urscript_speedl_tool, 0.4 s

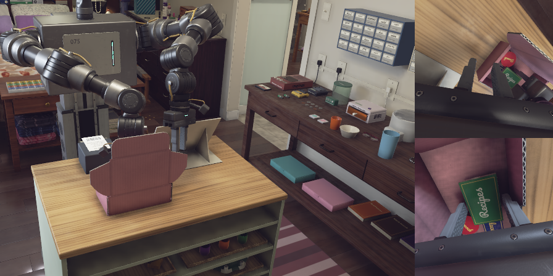R -189 734 1152, 1 100 0, -47 1 88, 62. L -47 614 1218, 4 98 -21, -58 -15 -80, 28. Base. Camera 771, 3 43 90, 100 -7 0

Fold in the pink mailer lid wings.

speedl(in_tool([0.000, 0.000, -0.005, 0.00, 0.00, 0.00]), a=5) # right
rq_move(92) # right
speedl(in_tool([0.051, -0.016, -0.014, -0.01, -0.05, 1.75]), a=5) # left
rq_move(191) # left
set_base([0.000, 0.000, 0.000])
